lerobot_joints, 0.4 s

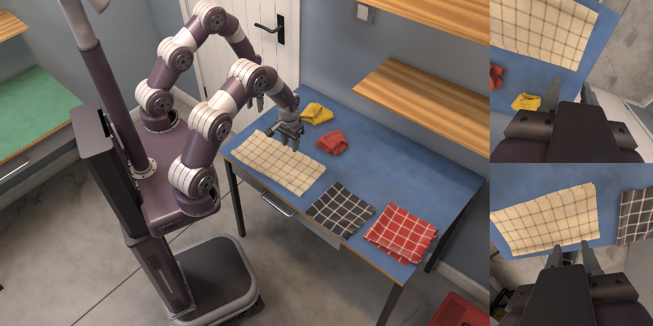R joints -24 39 22 86 -1 30 3, 467 -7 937, 5 2 -100, 37 -93 0, 38. L joints 11 44 6 107 5 25 -163, 444 255 930, -2 -4 -100, -54 84 -2, 41. Torso joints 776. Base. Camera -21 -922 2066, 20 62 -76, 91 -41 -9
{"right_j1.pos": -24.3, "right_j2.pos": 38.8, "right_j3.pos": 22.3, "right_j4.pos": 85.9, "right_j5.pos": -0.6, "right_j6.pos": 30.0, "right_j7.pos": 3.4, "right_grip.pos": 41, "left_j1.pos": 11.0, "left_j2.pos": 43.6, "left_j3.pos": 6.4, "left_j4.pos": 106.7, "left_j5.pos": 4.8, "left_j6.pos": 24.7, "left_j7.pos": -163.0, "left_grip.pos": 44, "t1.pos": 775.8, "forward.pos": 0.0, "left.pos": 0.0, "turn_left.pos": 0.0}

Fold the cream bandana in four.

{"right_j1.pos": -46.6, "right_j2.pos": 42.0, "right_j3.pos": 21.0, "right_j4.pos": 81.5, "right_j5.pos": -2.6, "right_j6.pos": 33.4, "right_j7.pos": 27.0, "right_grip.pos": 41, "left_j1.pos": 11.0, "left_j2.pos": 43.6, "left_j3.pos": 6.4, "left_j4.pos": 106.7, "left_j5.pos": 4.8, "left_j6.pos": 24.7, "left_j7.pos": -163.0, "left_grip.pos": 44, "t1.pos": 775.8, "forward.pos": 0.0, "left.pos": 0.0, "turn_left.pos": 0.0}
